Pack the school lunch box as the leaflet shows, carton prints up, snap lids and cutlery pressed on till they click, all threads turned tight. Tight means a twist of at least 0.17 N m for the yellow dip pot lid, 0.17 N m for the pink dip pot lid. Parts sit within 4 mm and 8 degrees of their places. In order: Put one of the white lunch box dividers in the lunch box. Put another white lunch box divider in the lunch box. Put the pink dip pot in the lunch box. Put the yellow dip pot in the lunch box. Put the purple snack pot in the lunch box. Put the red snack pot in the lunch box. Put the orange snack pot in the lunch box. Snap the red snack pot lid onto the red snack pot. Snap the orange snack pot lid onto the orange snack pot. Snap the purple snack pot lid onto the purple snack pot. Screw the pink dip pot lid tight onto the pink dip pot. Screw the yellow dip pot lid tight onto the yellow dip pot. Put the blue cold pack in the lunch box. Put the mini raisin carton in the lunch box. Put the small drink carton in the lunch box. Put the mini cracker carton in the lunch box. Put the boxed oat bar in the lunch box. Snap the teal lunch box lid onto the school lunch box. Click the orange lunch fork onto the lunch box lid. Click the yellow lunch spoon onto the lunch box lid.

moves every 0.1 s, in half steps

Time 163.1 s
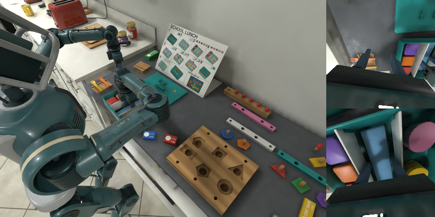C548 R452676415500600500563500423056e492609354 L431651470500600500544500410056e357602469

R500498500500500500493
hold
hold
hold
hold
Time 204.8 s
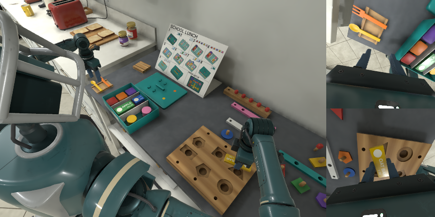C548 R564659329500600499464499407033e551606255 L401651450500600500584500446053e339603408

R406502562502406500500e515488551
R408502564500406502500e518486563
R408502562500408502500
R408502562500408502500
R408502562500408500500
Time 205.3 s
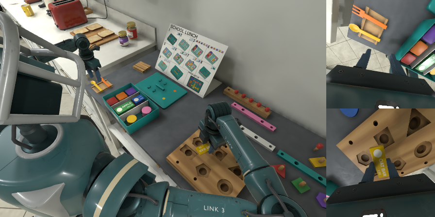C548 R539660345500600499549499413033e555603273 L401651450500600500584500446053e339604408

R408502562502408500500
R406502560502406502500e498486594
R408502560500408502500e491482601
R410500562500408500500
R408502562502408502500
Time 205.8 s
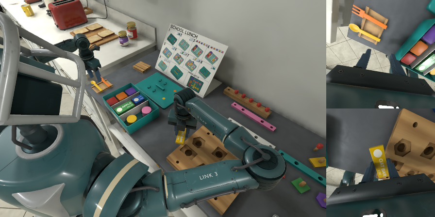C548 R514660362501600499598499482033e554599300 L401651450500600500584500446053e339604408

R406502562502406502500
R408502562502406502500
R408502562502408502500
R408502562502408500500e444496594
R408502562502406500500 Le498494498
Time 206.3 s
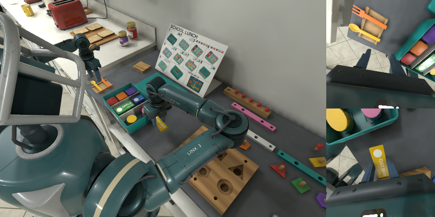C548 R489661379500600500577500564033e542600327 L401651450500600500584500446053e339604408

R410500562502406500500
R410500562502406502500
R408502562502408502500
R408502562502408500500
R410502562502408500500
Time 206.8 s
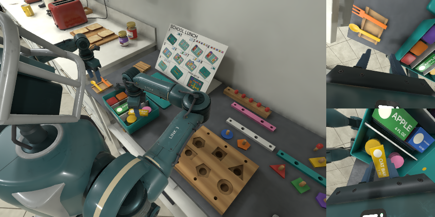C548 R464661396500600499501501600033e521601348 L401651450500600500584500446053e339603408

R412502560502410502500
R421502555502416502500
R439500542502436500500
R460500529502458500500
R483500515502478500500
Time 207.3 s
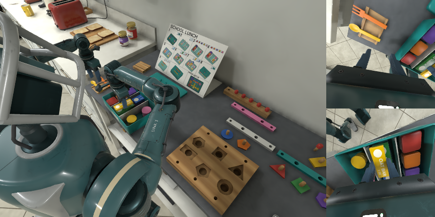C548 R446661408500600499442501581033e500604358 L401651450500600500584500446053e339603408

R496500506
hold
hold
hold
R504502506
R507506512
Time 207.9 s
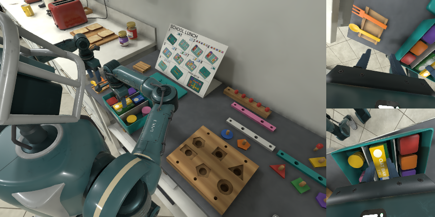C548 R445661409500600500437500577033e499604358 L401651450500600500584500446053e339603408

R505510508
R500510502
R500514500
R500518500
R500520500
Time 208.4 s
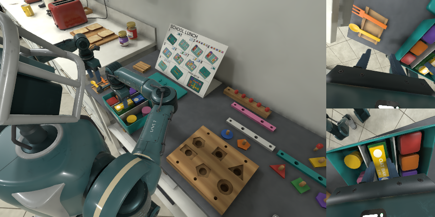C548 R445665411500600500437500577033e499606358 L401651450500600500584500446053e339603408

R500518500
R500510500
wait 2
R500500500
R498496500
hold
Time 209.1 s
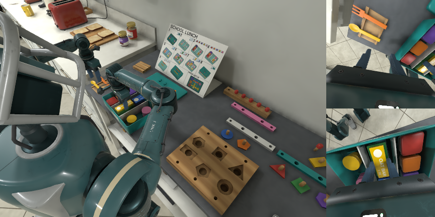C548 R445667411500600500437500577033e498607358 L401651450500600500584500446053e339603408

R496496498
R496500498
R498504498
R500506500
hold
hold
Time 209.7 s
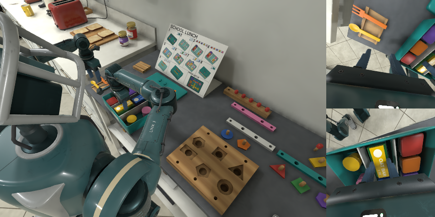C548 R445667410501600500437500577033e498607359 L401651450500600500584500446053e339603408

R500502500500500502511
hold
hold
hold
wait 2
R500484500
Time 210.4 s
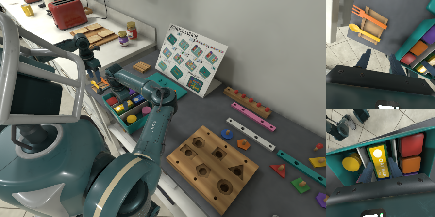C548 R445667410500600500437500577044e498607358 L401651450500600500584500446053e339603408

R500470500
R500466500
R500474500
R500484500
hold
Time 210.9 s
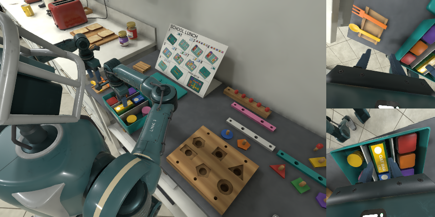C548 R445660410500600500437500577044e499603358 L401651450500600500584500446053e339603408

R500500500
hold
B500500501
B501503509
B503507525
L498502502 B505511542
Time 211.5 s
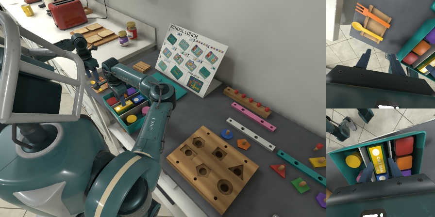C548 R442660411499600500435499576044e496603362 L398650450499600500585500447053e335603407

B506514556
B507516564
R500500500 B507516567
B507516563
B506514555
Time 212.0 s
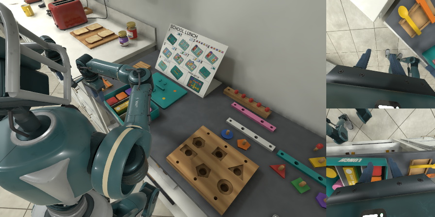C548 R409660420500600500419500558044e475603384 L357651447500600500595500469053e308603391

B504510542
R502500500500500500500 B502506525
hold
hold
hold
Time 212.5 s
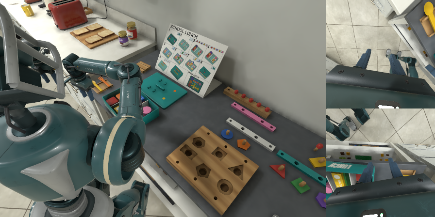C548 R398660421500600500414500551044e466603390 L343651444500600500597500477053e299603384

hold
hold
hold
hold
R527500510500502500540
R556498522500506500540
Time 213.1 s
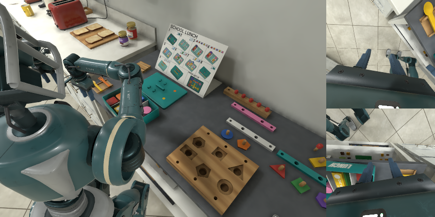C548 R400660422500600500414500552045e468603390 L343651444500600500597500477053e299603384

R586498534500508500540
R603498539500508500532
R611498543500510500500
R613498543500510500500
R615498542500510500500
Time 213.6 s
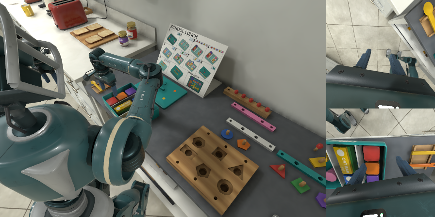C548 R424660431499600500419499558085e488603389 L343651444500600500597500477053e299603384

R615498544500510498500
R615498544500510498500
R613498545500510498500
R613498545500510500500
R615498544500510500500
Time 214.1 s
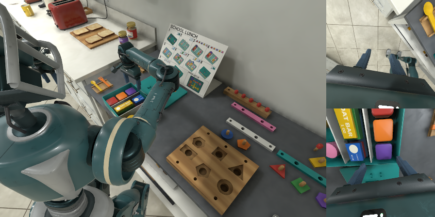C548 R454659443500600500424500565086e503604385 L343651444500600500597500477053e299603384

R615498544500510500500
R611500545502510498500
R607510543502510498500
R599522538500508498500
R568536526500506500500
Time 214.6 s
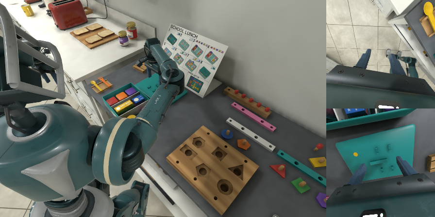C548 R487661455500600499431500573086e506606383 L343651444500600500597500477053e299603384

R533542512
R510528505
R502510502
hold
hold
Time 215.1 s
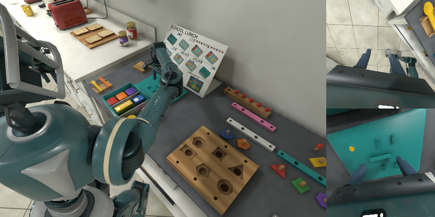C548 R492667457500600500432500573086e505609383 L343651444500600500597500477053e299603384

hold
R496524496500498500500
R494544494
R496548494500498500500
R500534498
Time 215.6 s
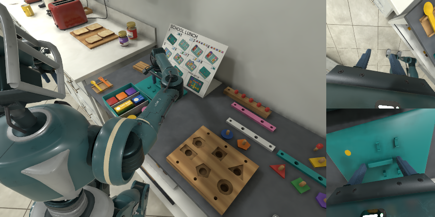C548 R491675456500600500431500572086e506612383 L343651444500600500597500477053e299603384

R500518500
hold
hold
hold
R500500500500500500474
hold
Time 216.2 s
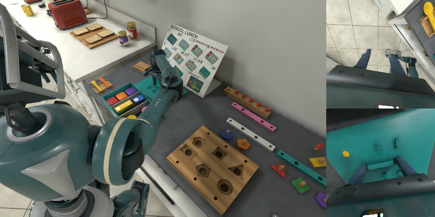C548 R491676456500600500431500572081e505613383 L343651444500600500597500477053e299603384

hold
hold
hold
hold
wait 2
R500482500
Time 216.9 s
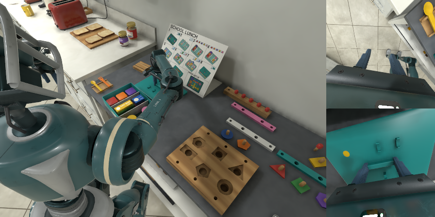C548 R491676456500600500431500572069e505613383 L343651444500600500597500477053e299603384

R500462500
R500444500
R500436498
R500432500
R494438498
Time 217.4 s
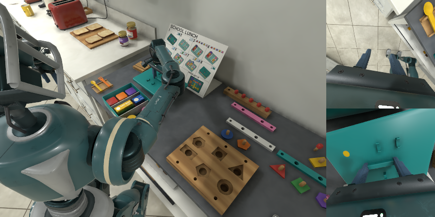C548 R491661456500600500431500572069e507607383 L343651444500600500597500477053e299603384

R461460483500502500500
R425484463500504500500
R407496454500504500500
R403496454498504500500
R401496454498504500500
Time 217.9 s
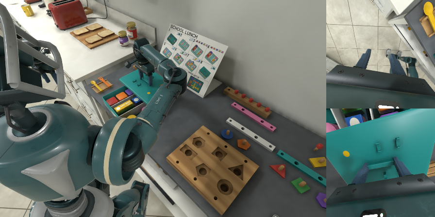C548 R470657446501600500434500575069e508603382 L343651444500600500597500477053e299603384

R401498452500506502500e483486509
R405498454e481490509
R411496458498504500500e475494510
R428496465498504500500
R450498475
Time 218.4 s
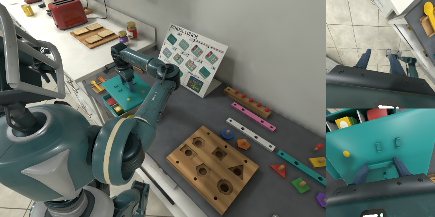C548 R447656435501600500437500578069e502601384 L343651444500600499597500477053e299603384

R475498488
hold
hold
hold
hold
R509500477498500500500
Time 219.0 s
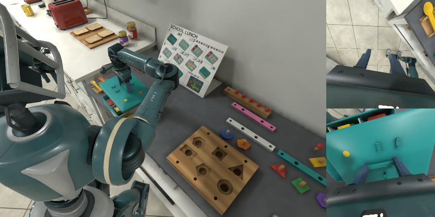C548 R445656434500600500437500578069e501601385 L343651444500600500597500477053e299603384

R519500455494500502500
R522498444494498502500
R522500442492498503500
R521500447492500501500
R517502455494500500500
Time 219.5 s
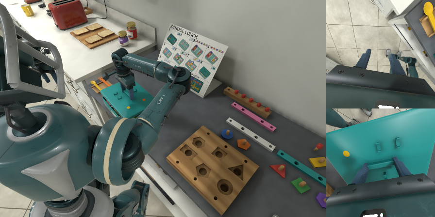C548 R451657420499600494436503577069e512602380 L343651444500600500597500477053e299603384

R510508475
R503514492498500500500
R500514500498500500500
R500510500
R500504494
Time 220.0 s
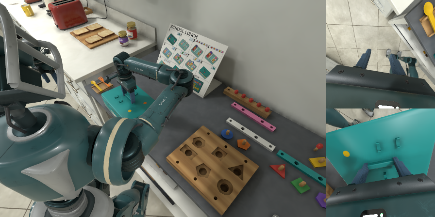C548 R452660418498600493436504577069e514603379 L343651444500600500597500477053e299603384

R499500490
R499498488
R499500490
R499504492504500500500
R497510492506500498500
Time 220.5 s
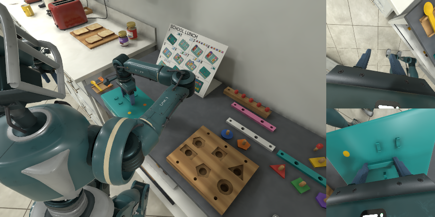C548 R452660415498600496436502577069e515603378 L343651444500600500597500477053e299603384

R500512494508500497500
R500514496508500497500
R500514498
R500514498
R500518500
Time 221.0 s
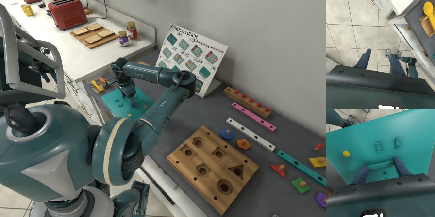C548 R451663415500600501436500577069e516604377 L343651444500600500597500477053e299603384

R500522498
R500526498
R500530498
hold
R500528498
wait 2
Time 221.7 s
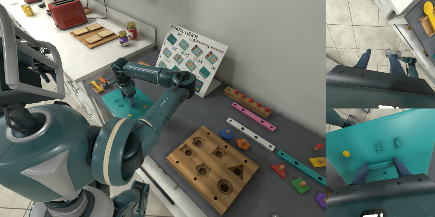C548 R451663415500600501436500577069e516604377 L343651443500600500597500477053e299603384

R500518498498500500511
R500508498
R502506496
hold
hold
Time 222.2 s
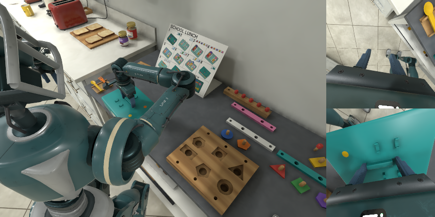C548 R451663415500600500436500577080e516604377 L343651444500600500597500477053e299603384

hold
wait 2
R502482498 L529508512500486500476
R506460494 L562516526500472500500
R524450474 L591524536500460500500
R544456445 L607528543500450500500
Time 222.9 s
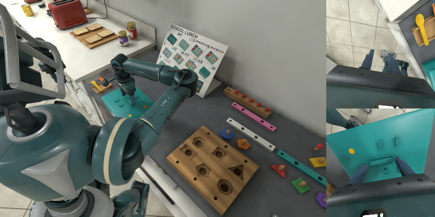C548 R453656412500600500436500577080e518601375 L355654448500600499600500495033e307603392

R561470422500502500500 L617530546502446500500e589500570
R570486411e573490425 L619530548502446502500
R572494407500502500500e574494413 L619528548502446500500
R572494407e572500403 L617530548502446500500
R568496411498502500500e563506400 L611530547502448500500
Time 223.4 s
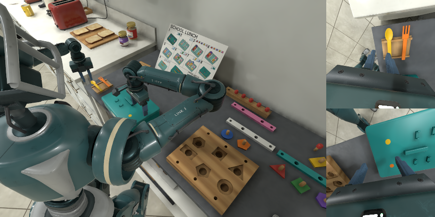C548 R471652389500600501437499578080e538599354 L386662461500600499590500544029e334605409

R563496418 L605528543502452500500
R548496437 L578520533502464500500
R533498458 L552514523502476500500
R517498479 L523506513502488500500
L506502504502496500500
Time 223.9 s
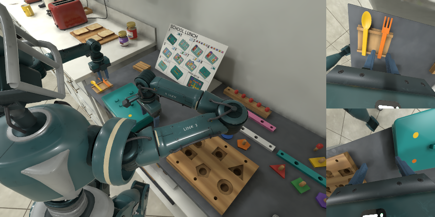C548 R483651375500600500438499578080e546601336 L405667469500600499573501568029e355608413

hold
hold
hold
L500528502
L500556504
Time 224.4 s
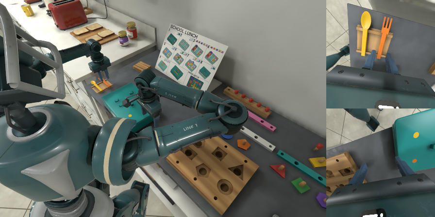C548 R483651375500600500438500578080e546601336 L405668469500600500573500568029e355609413

L500560502
L500540500
L500520498
L500508500
hold
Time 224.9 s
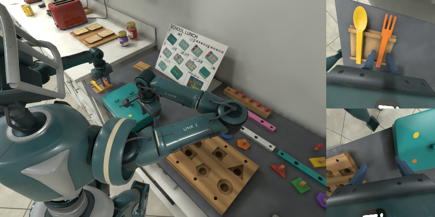C548 R482651375500600500438500578080e546601336 L405678470500600500573500568029e356614413

hold
L500498500500500500477
hold
hold
hold
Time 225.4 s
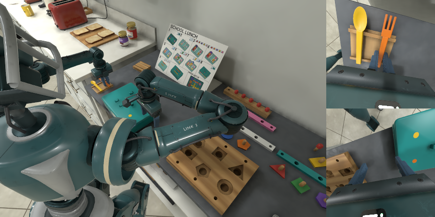C548 R482651375500600500438500578080e546601336 L405678470500600500573500568013e356614413

hold
hold
L500486500
L500468500
L500452500
L504442496
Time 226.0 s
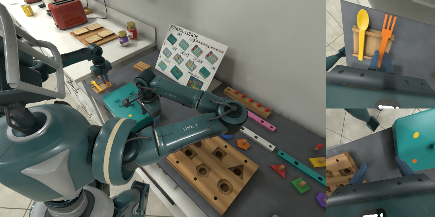C548 R482651375500600500438500578080e546601336 L405672470500600500573500568013e355611413

L521424483e500460500
L538414469500496500500e504452498
L546434461500472500500e510464499
L545464459498444500500e514478499
L544486463498422500500
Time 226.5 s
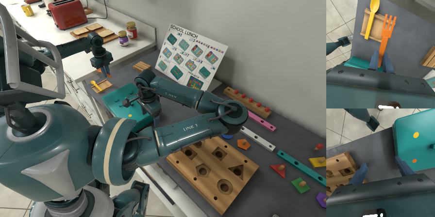C548 R483651375500600500438500578080e546601336 L414655462500600500557500582013e357602413

R500502500 L542494465500410500500
L542498465500408500500
L546502463500408500500e520496499
L548504461500406500500e524490498
L546502461500406500500
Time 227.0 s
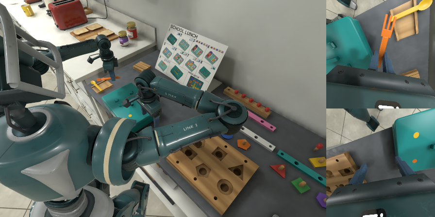C548 R483651375500600500438500578080e546601336 L426654452500600500476500597013e362600413

L546502461500406500500
L548502461502406498500
L547504459502404498500
L547504459500406500500e534492496
L546502461498406500500e534488494
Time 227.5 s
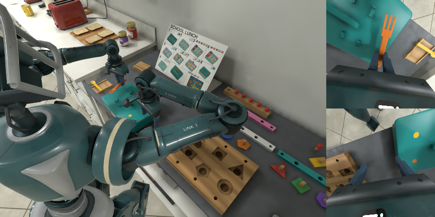C548 R482651375500600500438500578080e546601336 L439655441500600500410500544013e370600412

L548502461500406500500
L548502461502406500500
L548502461502406498500
L544502463500414498500e532494492
L536504468500424500500e534494492
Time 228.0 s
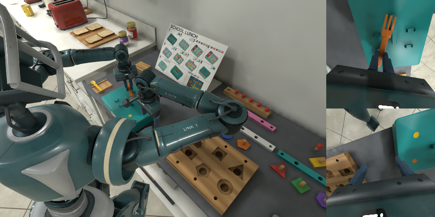C548 R483651375500600500438500578080e546601336 L451656431500600500408500461013e379598410

L527502478500444500500e524494492
L517502487500464498500
L508500493500482498500
hold
hold
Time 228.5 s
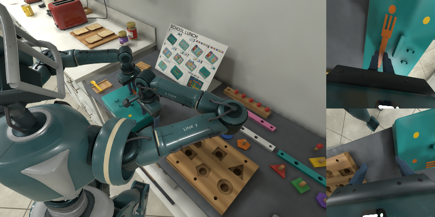C548 R482651375500600500438500578080e546601336 L455656427500600500424500435013e382598409

hold
hold
L500508500513500487500
L502518500522500474500
L500518498517502479500
L502514498
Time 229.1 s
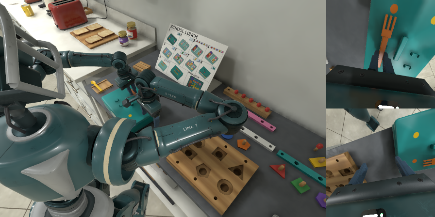C548 R482651375500600500438500578080e546601336 L455659427513599511424517437013e375598411

L502510500500500498500
L500508500
L496504498
L496502496
L496500496
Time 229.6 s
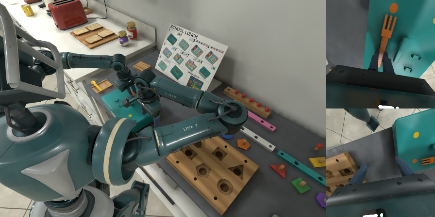C548 R483651375500600500438500578080e546601336 L455660427514598511425518437013e374599412

L496500494498500502500
L496502496493500509500
L498502498487500515500
L500504500485500519500
L502504502487500517500
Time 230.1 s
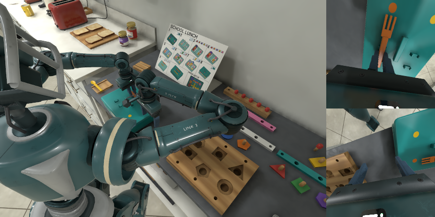C548 R483651375500600500438500578080e546601336 L455661426505600503423506436013e379600411

L502506502493500511500
L502510500
L500514500
L500516500
L500518500
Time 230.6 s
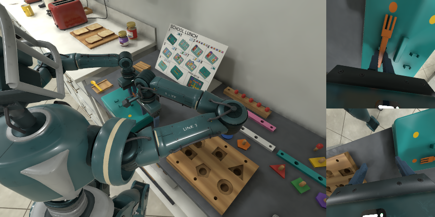C548 R482651375500600500438500578080e546601336 L455662427501600499423500436013e382601410

L500520500
hold
L500520500
hold
hold
L502512500500500502510
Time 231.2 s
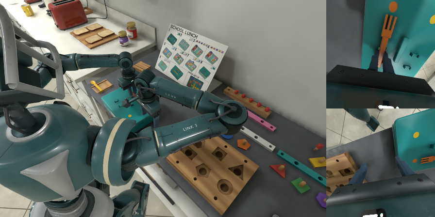C548 R482651375500600500438500578080e546601336 L455662427501600500423500436013e382601410

L502506500
L502502500
L502500502502500500500
hold
hold
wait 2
